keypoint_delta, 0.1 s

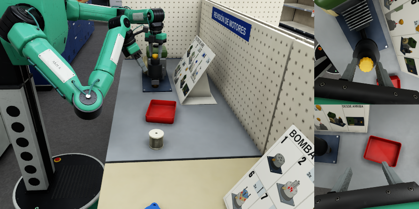R -66 385 1100, 43 89 15, 31 1 -95, 72. L -7 411 1357, -1 100 1, 86 1 -51, 45. Base. Camera 614, 0 47 88, 100 -1 0

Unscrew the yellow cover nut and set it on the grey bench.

R500500500 L499500500479501479522501523 B500500500
